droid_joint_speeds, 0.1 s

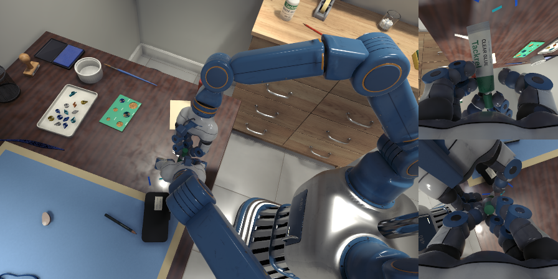R joints -19 48 -11 69 17 59 25, 592 17 187, 8 47 -88, 93 -34 -10, 0, tips 0 -13 115, 18 14 121, -15 6 117. L joints 29 51 50 88 144 -38 35, 599 54 148, 29 -57 -77, 95 25 18, 31, tips 0 26 108, 15 -26 110, -14 -28 109. Torso joints 61. Camera 527 304 783, 3 -49 -87, -94 -31 14

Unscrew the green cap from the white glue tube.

[-0.22, 0.00, -0.37, 0.02, 0.32, 0.09, 1.57, 1.00, 0.000, 0.000, 0.000, 0.000, 0.000, 0.000, 0.000, 0.000, 0.000, 0.47, 0.32, 0.45, 0.07, -0.01, 0.06, -0.37, 0.74, 0.000, 0.000, 0.000, 0.000, 0.000, 0.000, 0.000, 0.000, 0.000, -0.010]
